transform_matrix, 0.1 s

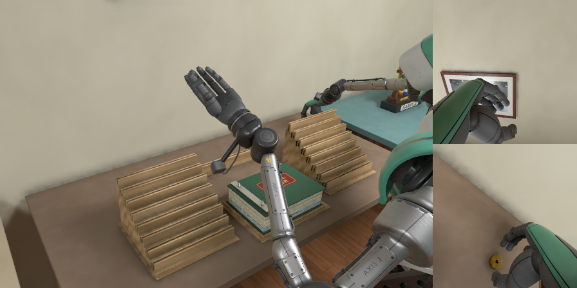R 542 -626 35, -1 0 -100, 93 -37 -1, 46, tips 15 17 124, 23 77 125, 6 78 125, -10 40 66, -21 39 60. L 558 232 470, 64 23 73, -62 71 32, 34, tips 15 -22 125, 21 -71 125, 4 -72 126, -13 -72 121, -28 -74 110. Base. Camera 84 864 738, 47 -74 -48, -84 -55 2
right matrix: 0.374 0.927 -0.009 0.542 0.927 -0.374 0.002 -0.626 -0.002 -0.010 -1.000 0.035; gripper: 0.046; thumb: 0.015 0.017 0.124; index: 0.023 0.077 0.125; middle: 0.006 0.078 0.125; ring: -0.010 0.040 0.066; little: -0.021 0.039 0.060
left matrix: 0.445 -0.621 0.645 0.558 0.662 0.713 0.230 0.232 -0.603 0.324 0.729 0.470; gripper: 0.034; thumb: 0.015 -0.022 0.125; index: 0.021 -0.071 0.125; middle: 0.004 -0.072 0.126; ring: -0.013 -0.072 0.121; little: -0.028 -0.074 0.110
base: 0.000 0.000 0.000

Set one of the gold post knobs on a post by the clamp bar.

right matrix: 0.374 0.927 -0.010 0.541 0.927 -0.374 0.002 -0.624 -0.002 -0.011 -1.000 0.021; thumb: 0.015 0.016 0.124
left matrix: 0.445 -0.621 0.645 0.558 0.662 0.713 0.230 0.232 -0.603 0.325 0.729 0.470; middle: 0.004 -0.073 0.126
